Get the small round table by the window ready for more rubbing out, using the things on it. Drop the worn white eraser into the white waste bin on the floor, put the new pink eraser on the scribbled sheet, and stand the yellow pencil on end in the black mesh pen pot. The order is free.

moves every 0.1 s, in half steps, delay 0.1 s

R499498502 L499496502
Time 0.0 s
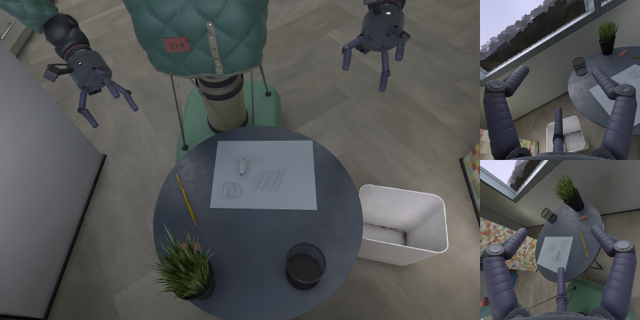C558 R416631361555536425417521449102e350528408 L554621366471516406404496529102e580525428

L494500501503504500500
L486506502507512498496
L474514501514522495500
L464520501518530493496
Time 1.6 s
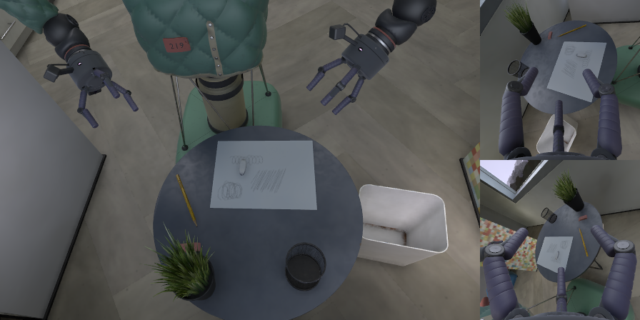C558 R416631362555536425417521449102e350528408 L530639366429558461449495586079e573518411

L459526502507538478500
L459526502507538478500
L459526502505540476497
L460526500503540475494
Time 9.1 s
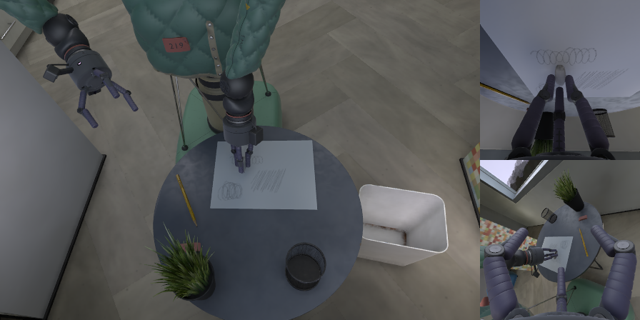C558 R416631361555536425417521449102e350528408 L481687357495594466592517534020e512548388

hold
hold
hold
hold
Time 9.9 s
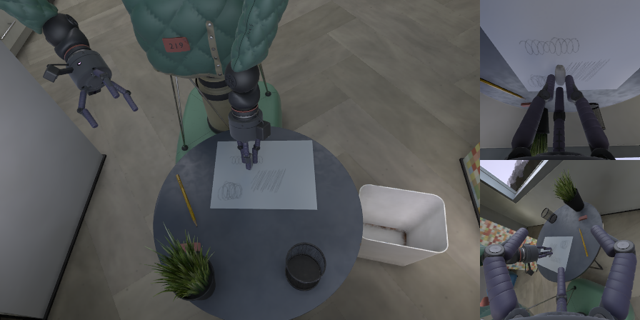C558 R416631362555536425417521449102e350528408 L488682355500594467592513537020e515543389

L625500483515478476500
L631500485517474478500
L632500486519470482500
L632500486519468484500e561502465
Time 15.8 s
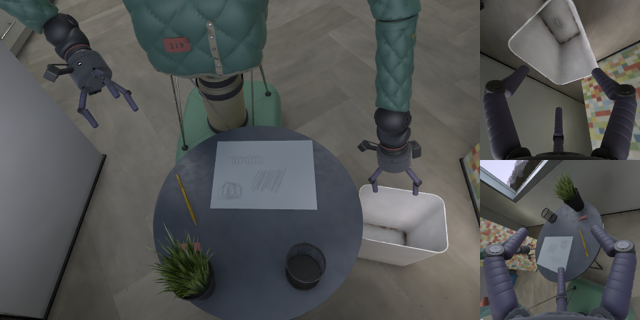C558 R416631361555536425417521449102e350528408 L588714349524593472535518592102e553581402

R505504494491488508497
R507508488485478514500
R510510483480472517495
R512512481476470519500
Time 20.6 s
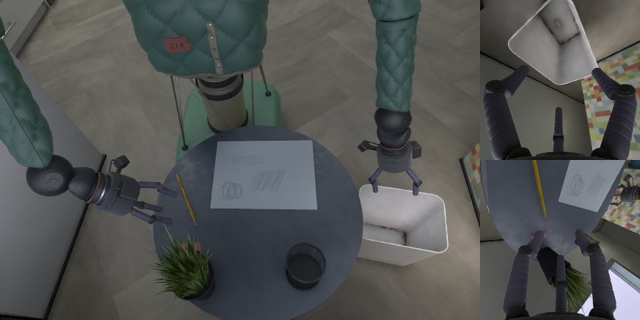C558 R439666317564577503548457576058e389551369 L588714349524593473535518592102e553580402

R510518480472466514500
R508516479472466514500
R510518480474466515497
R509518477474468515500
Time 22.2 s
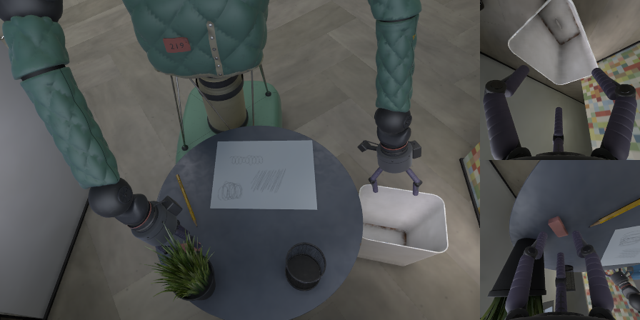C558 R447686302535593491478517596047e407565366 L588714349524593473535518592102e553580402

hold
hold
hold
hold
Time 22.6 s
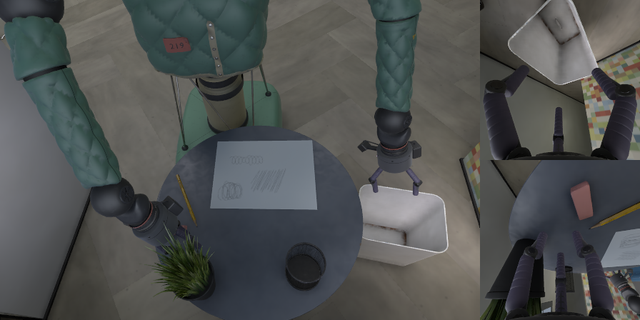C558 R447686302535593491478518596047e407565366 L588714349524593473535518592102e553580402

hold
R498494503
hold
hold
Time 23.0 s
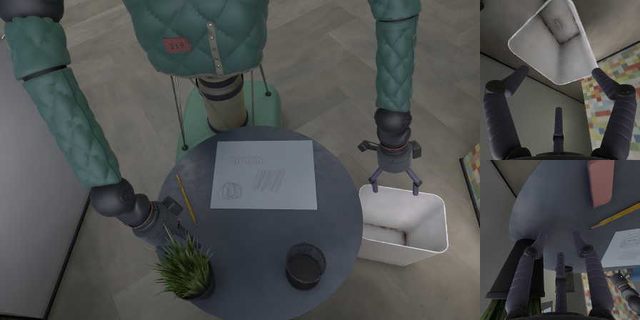C558 R447686302535593491478518596047e407565366 L588714349524593473535518592102e553580402

hold
R485494521500498500500
R465492541500494500500
R444490565500490500500
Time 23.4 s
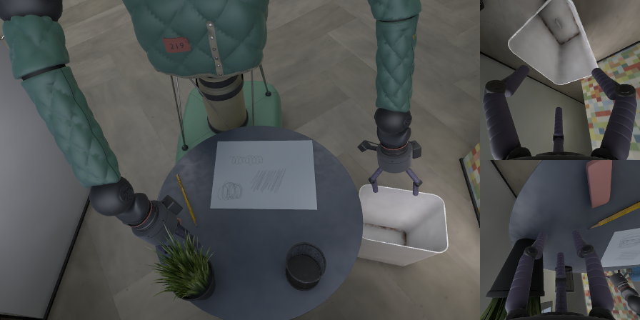C558 R447686303535593491478518596047e406564366 L588714349524593473535518592102e553580402

R433490577500490503500
R440498570500490503500
R456502552500492503500
R476504529
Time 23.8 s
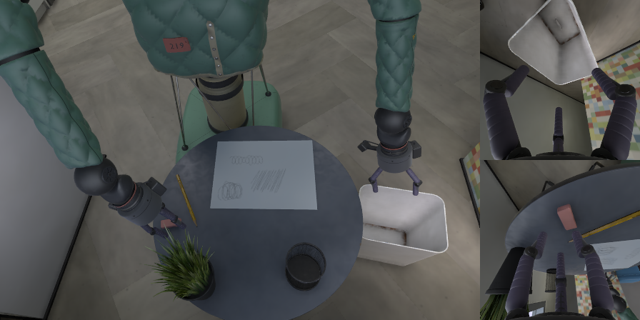C558 R436685315535593492472518594047e397557369 L588714349524593472535518592102e553580402

hold
hold
R499498502
hold
hold
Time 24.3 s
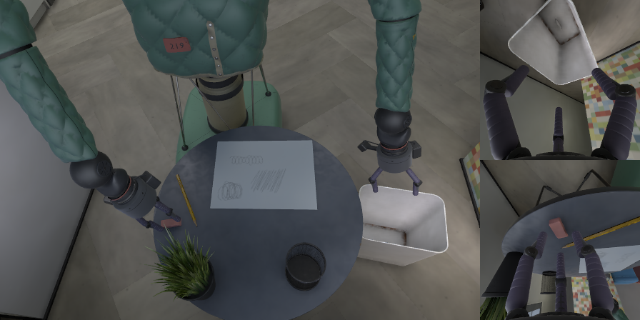C558 R433685319534594493470517594047e395556370 L588714349524593473535518592102e553581402

hold
R502502501500504500500
R504506501500508500500
R507508500500512500500
R507510500498512499500
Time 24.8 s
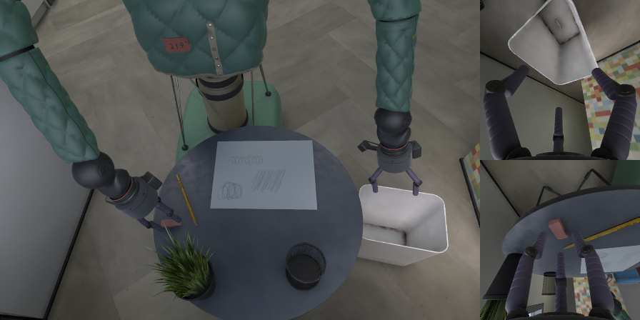C558 R434687319534594493473517595047e395557370 L588714349524593473535518592102e553580402

R506514502
R503516502500504500500
R500512503
hold
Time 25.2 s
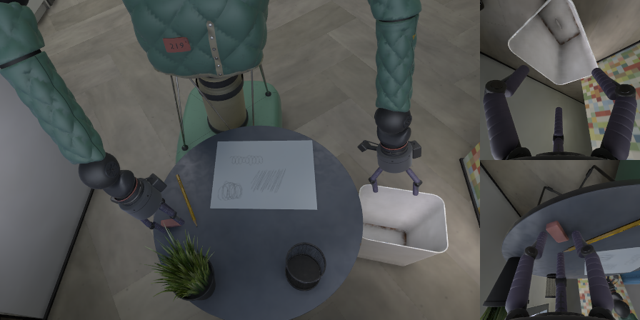C558 R435690319534594491477517596047e396559370 L588714349524593473535518592102e553580402

hold
R499496502500500500461
hold
hold
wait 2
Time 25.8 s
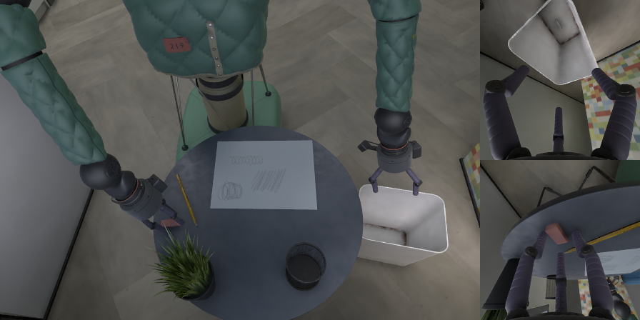C558 R435690319533594491478517596047e396560369 L588714349524593473535518592102e553580402

hold
hold
hold
R499496502
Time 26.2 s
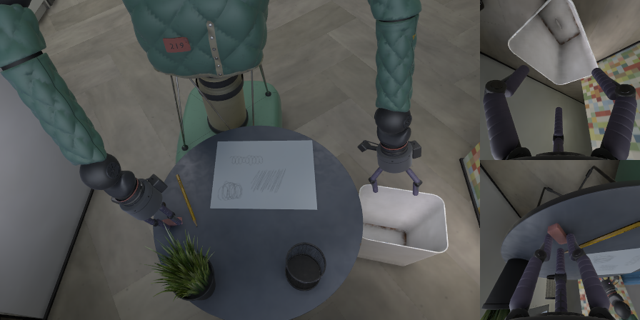C558 R435690319533594491477517596027e396560369 L588714349524593473535518592102e553580402

R497486500
R493474502
R485456504
R479448505
R482458504
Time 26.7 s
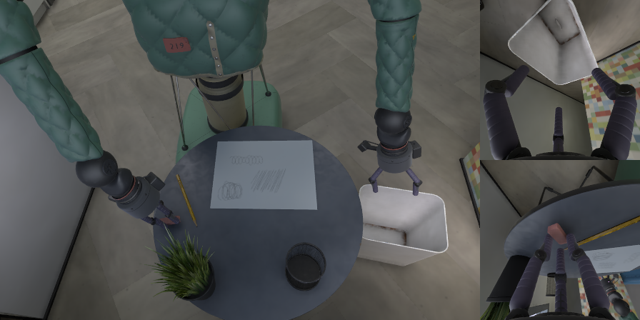C558 R434686319533594491478517596027e395556370 L588714349524593473535518592102e553580402

hold
hold
hold
R520496513498506499500
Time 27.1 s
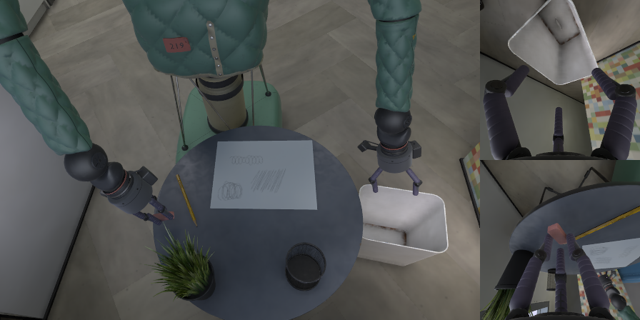C558 R432682319533594491477517596027e393552371 L588714349524593473535518592102e553581402

R544496525498512499500
R575496543500520500500
R593496552500526500500
R598496556500526500500
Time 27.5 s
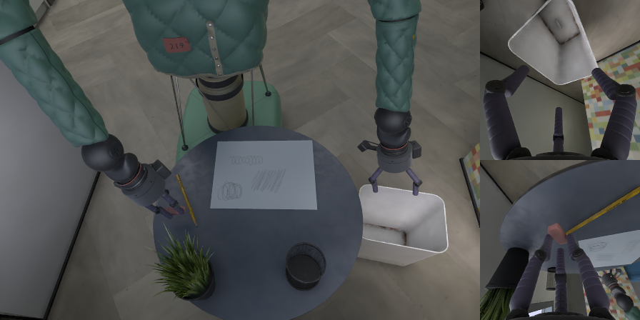C558 R440681324532594488486517597027e397550371 L588714349524593473535518592102e553581402

R594498555500526497500
R589496548500526497500
R587498550500526497500
R587498550500524500500e574520578
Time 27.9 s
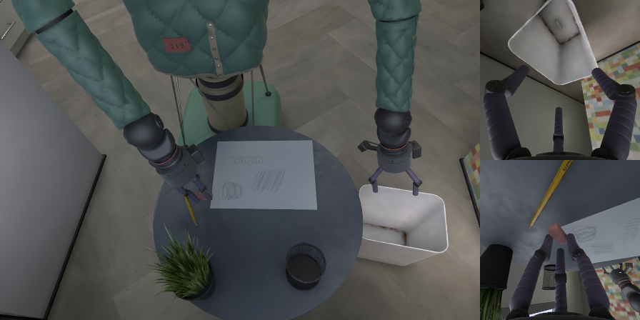C558 R458681333531594483502517598027e409548375 L588714348524593473535518592102e553581402

R588504556500524500500e574532585
R588508556500524500500e571534582
R583510552501524498500e563536576
R577512547500522497500e557534557
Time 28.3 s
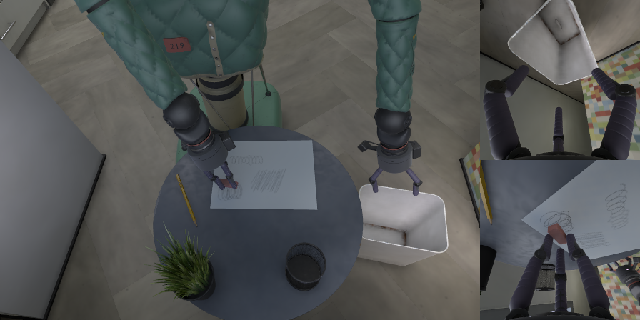C558 R474683342527594478516518597027e422552390 L588714349524593473535518592102e553581402

R569518541500518497500e552536541
R558524536500514500500e546532529
R541528525500510500500e536532512
R525526516500506500512e525528503
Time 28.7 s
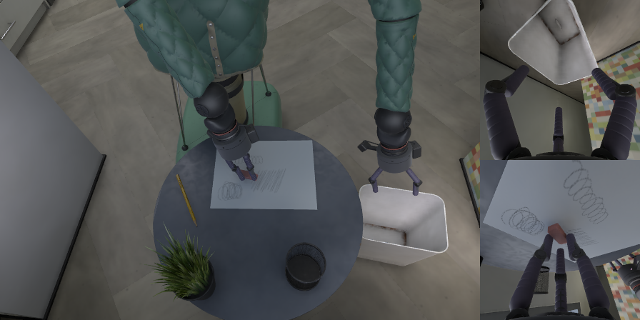C558 R486686349525594476527518595026e432558400 L588714349524593473535518592102e553580402

R510516510e512520501
R503504502e505508496
hold
hold
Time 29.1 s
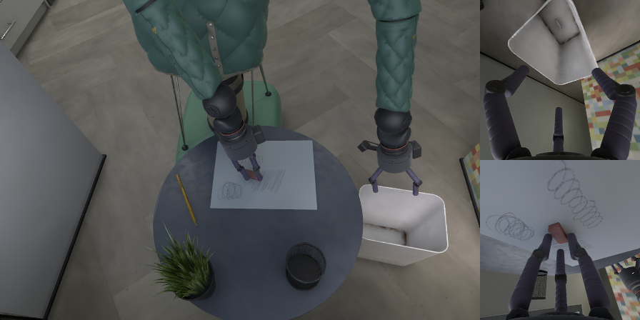C558 R488690351524594475528517594037e435562400 L588714349524593473535518592102e553580402

hold
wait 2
R496476502498504499500
R487454500498508499500e489462504
R461438499498516499500e473442503
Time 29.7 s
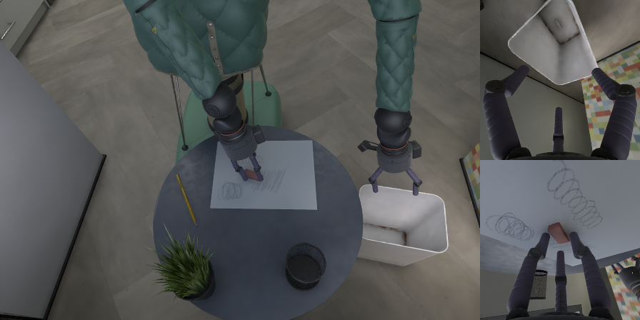C558 R488689351524594475529517594039e435561401 L588714349524593473535518592102e553580402

R430438498500522500496e457434498
R400454498500528500500e442440491
R385470497498530499494e433452490
R378484497498532499500e430466490
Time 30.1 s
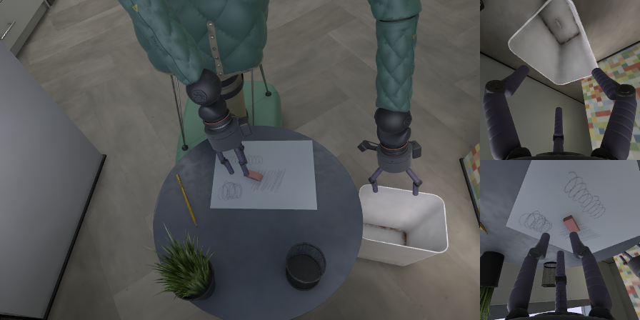C558 R478679350522593471540518590039e427550401 L588714349524593473535518592102e553580402

R376486495498532499500e429476495
R375492494500532500500e429480495
R378500494500532500497e432490497
R390518488497532500500e444512491
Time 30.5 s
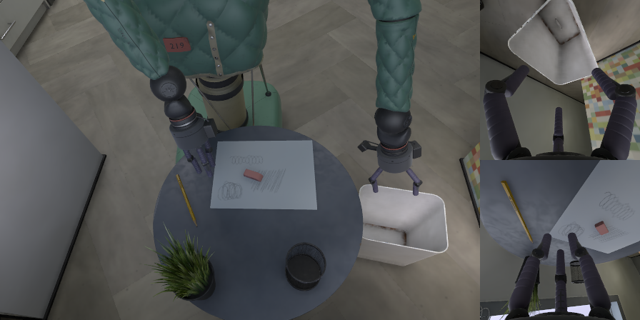C558 R456677349517593467557518580033e414545401 L588714349524593473535518592102e553581402

R409536482497530500500e458530486
R444546481499520502500e480542480
R475542484499512502500e496542472
R493526492
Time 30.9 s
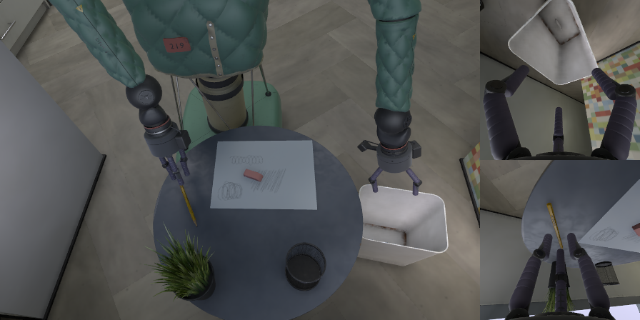C558 R439682346511593464570518569030e406548400 L588714349524593473535518592102e553581402

hold
R500500500
hold
hold
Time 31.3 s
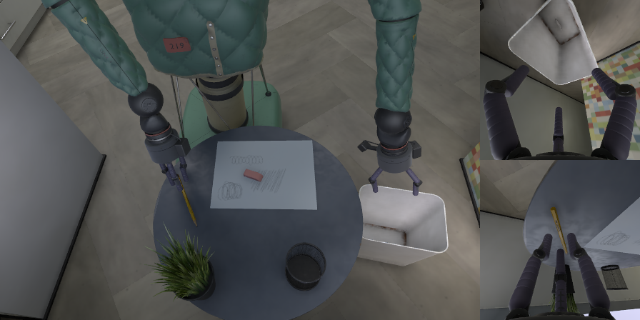C558 R438686345510592463572519567030e406551397 L588714349524593473535518592102e553581402

hold
hold
R498512503
R498526503e501528488
R499534504e500530480
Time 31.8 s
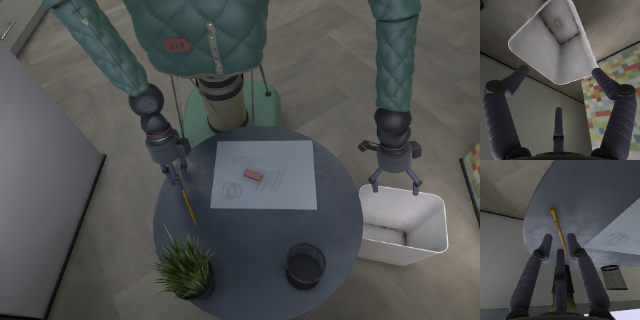C558 R438686344510592463572519567030e406552397 L588714349524593473535518592102e553581402

R499528502
R499516502
hold
R499506502500498500490
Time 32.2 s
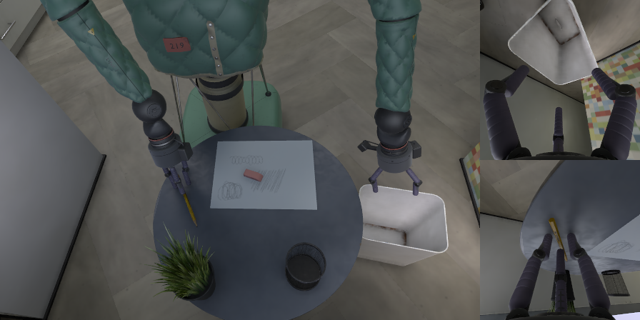C558 R438691345510592463572519567030e406556395 L588714349524593472535518592102e553581402

R499506502500498500490
R499506502500500500490
hold
R499506502500500500490
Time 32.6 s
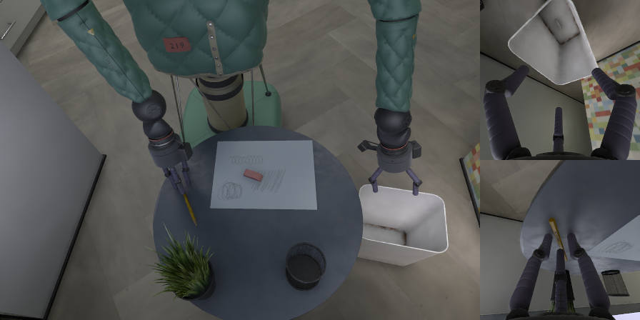C558 R438691345510593463571519567028e406556395 L588714349524593473535518592102e553581402

R498504499498500499481
hold
hold
hold
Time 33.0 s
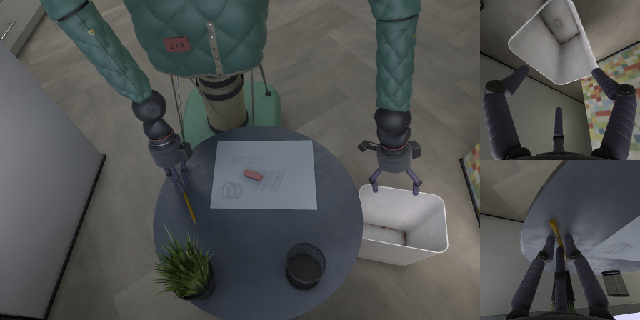C558 R438691345510593464572519567019e406556395 L588714349524593473535518592102e553581402

hold
hold
hold
R500500503
R500490503
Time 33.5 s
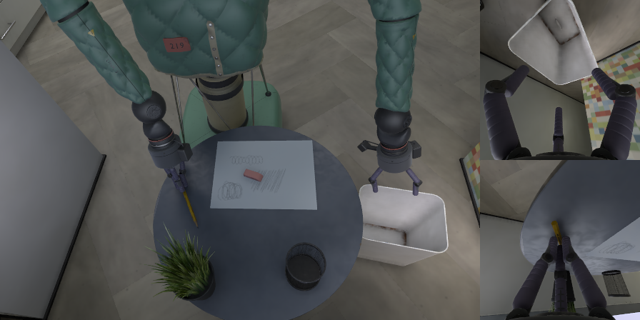C558 R438692345510592463572519567010e406557395 L588714349524593473535518592102e553581402

R500476503e498482489
R498448499e494452485
R498428499
R499440502
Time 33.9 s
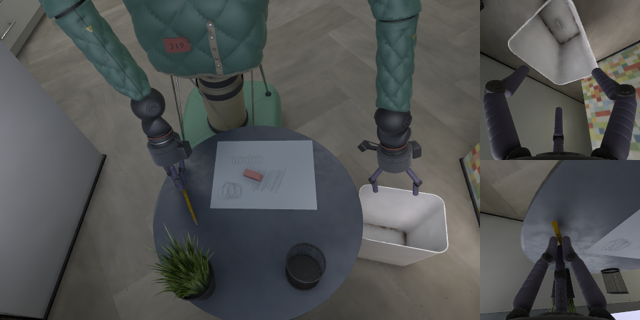C558 R438688345510592463571519567010e405553394 L588714349524593473535518592102e553580402

hold
hold
R498496499
hold
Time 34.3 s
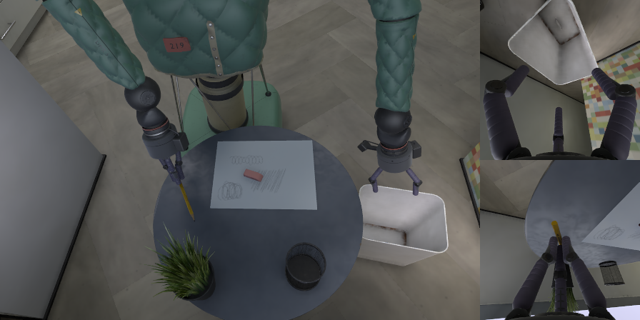C558 R438681345510592463572519567010e405546394 L588714349524593473535518592102e553581402

R499494502499498502500
R500478500499492504500
R501460498498482506500
R508446493497472508500
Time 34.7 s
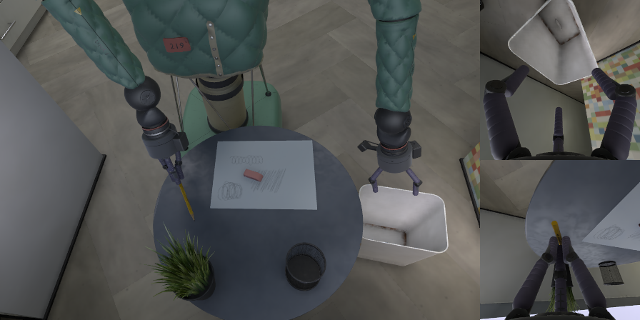C558 R438680345510592463570520568010e405545394 L588714349524593473535518592102e553581402

R514442491497464510500
R522448484497460510500
R527458480496456512500
R530468480494456511500
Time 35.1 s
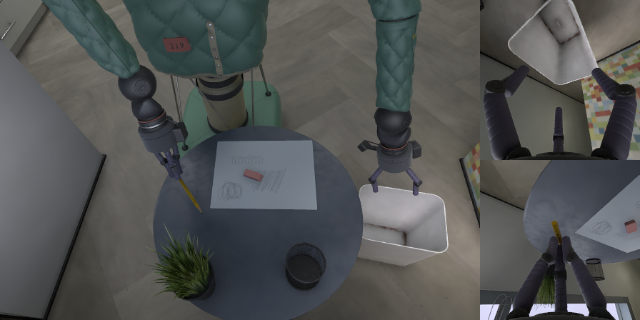C558 R441670343512592464554525581010e405536392 L588714349524593473535518592102e553581402

R531474478494456511500
R532478477494456511500
R532480477493456510500
R532480477493456510500
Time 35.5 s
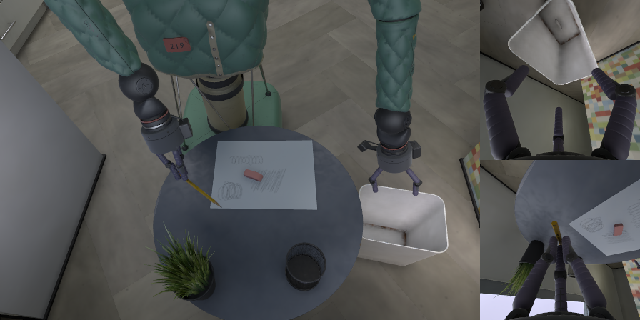C558 R446666339515592465528530591010e407532387 L588714349524593473535518592102e553581402

R532480477491456508500
R535480476491456508500
R535480476490456510500
R533480475490456510500
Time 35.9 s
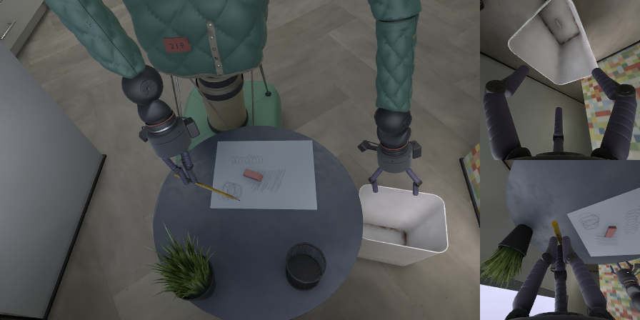C558 R453663334519592465499536593010e410530384 L588714349524593473535518592102e553580402

R532480477488456509500
R532480477488458509500
R532480477488458509500
R532480477487458508500
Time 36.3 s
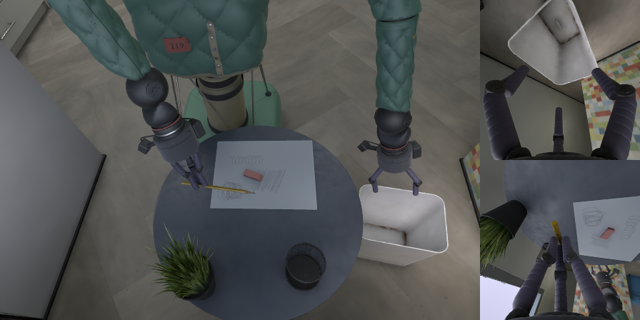C558 R459660330523591465472541587010e413528380 L588714349524593473535518592102e553580402

R533480475487456508500
R532480477485458506500
R533480475485458506500
R532480477485458506500
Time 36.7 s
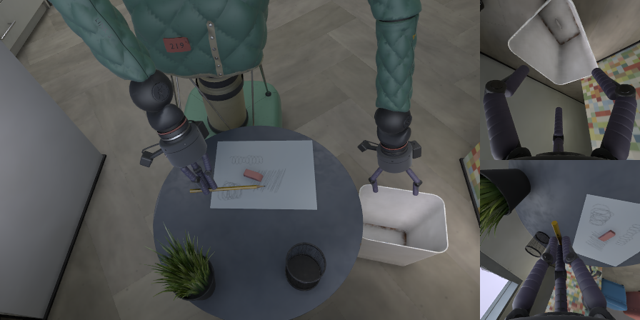C558 R465657325528589465448545572010e415527378 L588714349524593473535518592102e553580402

R532480477484458508500
R533480475482458507500
R534480478482458507500
R533478475482458507500
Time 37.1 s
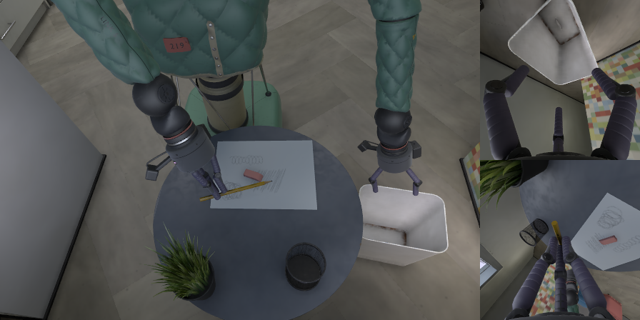C558 R472654320533587464429548551010e418527377 L588714349524593473535518592102e553580402

R532478477482458507500
R533480475481460506500
R532480477478460506500e513520510
R534478478478460506500e512520514
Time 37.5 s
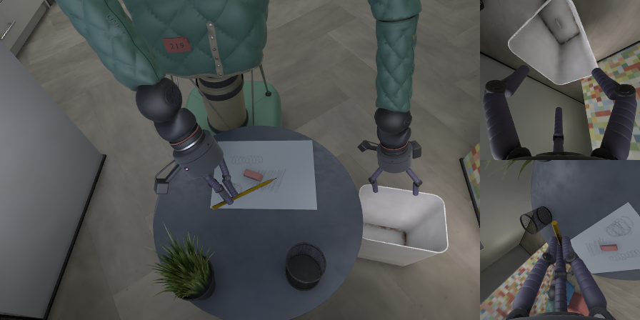C558 R478650316539585464417549526010e420529378 L588714349524593473535518592102e553580402

R536478475475458507500
R536476472475458507500
R532480477476460505500
R532478477475462507500
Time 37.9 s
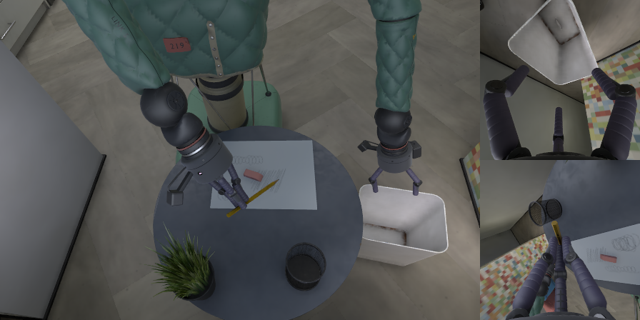C558 R484647311544582463412547497010e422533381 L588714349524593473535518592102e553580402

R532478477475462507500
R533478475475464507500
R533480475474464505500
R533480475474464505500
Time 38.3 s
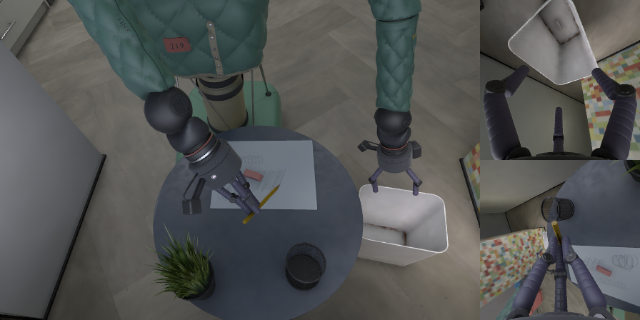C558 R490644306550578462414540469010e424537383 L588714349524593473535518592102e553580402

R534480478471464506500
R534478478471464506500
R534480478471464506500
R533478475471466506500
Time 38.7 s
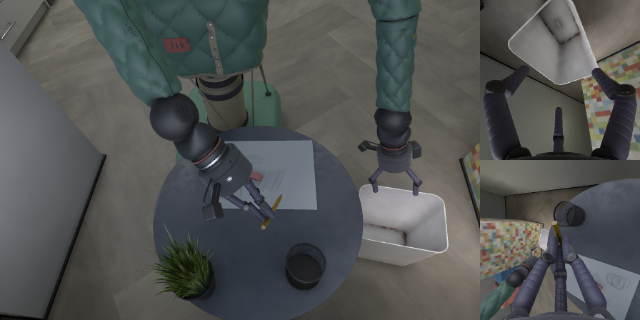C558 R497641302556574461422530444010e427543385 L588714349524593473535518592102e553580402

R533480475471466506500
R535480473469468505500
R535480473468468506500e519534494
R536480475466468505500e519528484
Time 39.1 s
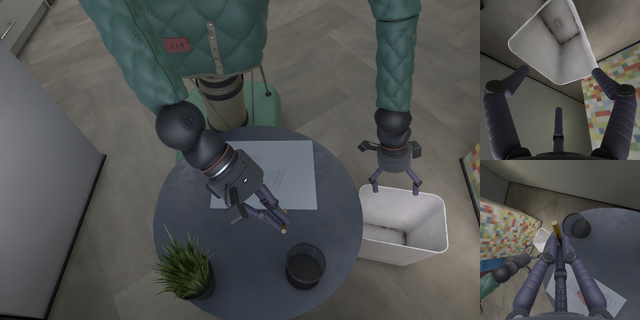C558 R503638297561569461436515425010e430549386 L588714349524593473535518592102e553580402

R536478475466468505500e517518480
R537480473466468505500e519520474
R537482473466470505500e521524475
R539484471466472505500e522526477
